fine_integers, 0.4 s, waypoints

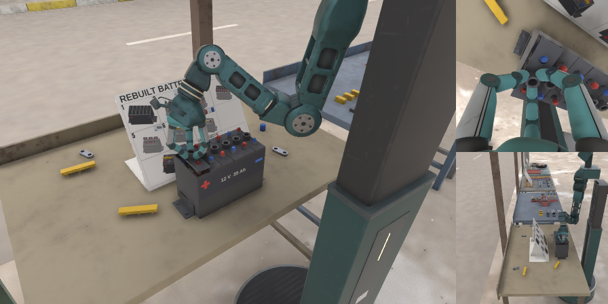R 236 297 186, 0 -1 -100, 4 -100 1, 15, tips 0 -14 151, 14 8 151, -15 9 152. Base. Camera -393 582 664, 69 -44 -57, -54 -84 1
23552,29732,18591,31304,638,-6,1524,0,-1405,15055,1384,799,15144,-1535,886,15181,0,0,0

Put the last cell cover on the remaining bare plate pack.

23559,29754,16983,31322,657,-12,3112,-100,1315,13339,-2716,-1001,11444,2664,-1313,11083,-3,0,1
